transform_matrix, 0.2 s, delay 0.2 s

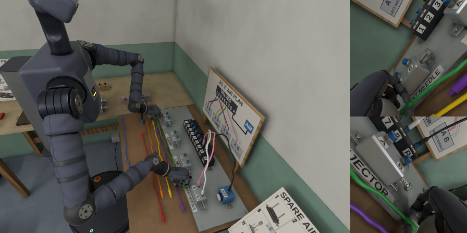R 484 -299 10, 23 -33 -92, 97 8 21, 1, tips 18 35 106, 19 57 108, 7 45 64, -10 43 57, -22 41 52. L 421 206 33, 17 36 -92, -97 -8 -22, 1, tips 17 -34 106, 19 -57 108, 7 -44 67, -10 -42 60, -22 -40 54. Base. Camera 304 -762 843, 19 75 -63, 98 -21 4
right matrix: -0.005 0.974 0.228 0.484 0.942 0.082 -0.326 -0.299 -0.336 0.213 -0.917 0.010; gripper: 0.001; thumb: 0.018 0.035 0.106; index: 0.019 0.057 0.108; middle: 0.007 0.045 0.064; ring: -0.010 0.043 0.057; little: -0.022 0.041 0.052
left matrix: 0.148 -0.973 0.175 0.421 -0.929 -0.076 0.362 0.206 -0.339 -0.216 -0.916 0.033; gripper: 0.001; thumb: 0.017 -0.034 0.106; index: 0.019 -0.057 0.108; middle: 0.007 -0.044 0.067; ring: -0.010 -0.042 0.060; little: -0.022 -0.040 0.054
base: 0.000 0.000 0.000

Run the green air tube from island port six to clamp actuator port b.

right matrix: -0.006 0.973 0.230 0.483 0.942 0.082 -0.326 -0.299 -0.336 0.214 -0.917 0.009; gripper: 0.000; thumb: 0.018 0.037 0.105; index: 0.019 0.054 0.107; middle: 0.007 0.044 0.067; ring: -0.010 0.042 0.058; little: -0.021 0.040 0.054
left matrix: 0.148 -0.973 0.178 0.422 -0.930 -0.076 0.359 0.205 -0.335 -0.219 -0.916 0.031; gripper: 0.000; thumb: 0.016 -0.035 0.105; index: 0.019 -0.054 0.107; middle: 0.007 -0.044 0.068; ring: -0.010 -0.041 0.059; little: -0.021 -0.041 0.055
